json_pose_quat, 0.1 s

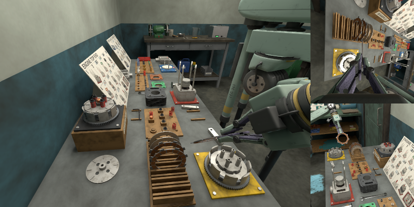R 615 43 209, -20 -58 -79, -37 -70 61, 3. Base. Camera 903 116 431, -58 -64 -51, -75 67 1
{"arm": {"position": [0.615, 0.043, 0.209], "rotation": [0.324, 0.921, -0.214, -0.031], "gripper": 0.003}, "base": [0.000, 0.000, 0.000]}

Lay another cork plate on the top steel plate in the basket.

{"arm": {"position": [0.588, 0.071, 0.187], "rotation": [0.453, 0.875, -0.162, -0.054], "gripper": 0.000}}
